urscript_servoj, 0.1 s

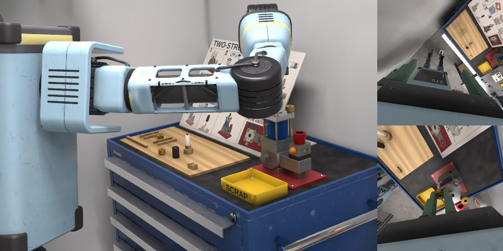R joints 84 85 -57 103 -87 107 162, 359 -514 174, 0 0 -100, 60 -80 0, 18. L joints 162 -2 -117 58 -25 105 -126, 360 -10 478, 0 0 -100, 0 -100 0, 110. Torso joints 508. Base. Camera -996 -889 558, 88 37 -29, 37 -93 -6
servoj([1.4708, 1.4756, -0.9963, 1.8038, -1.5221, 1.8708, 2.8260]) # right
rq_move(214) # right
servoj([2.8342, -0.0318, -2.0362, 1.0180, -0.4341, 1.8396, -2.2054]) # left
rq_move(0) # left
set_torso([0.508])
set_base([0.000, 0.000, 0.0000])

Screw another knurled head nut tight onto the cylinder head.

servoj([1.4714, 1.4732, -0.9959, 1.8011, -1.5232, 1.8716, 2.8254]) # right
rq_move(190) # right
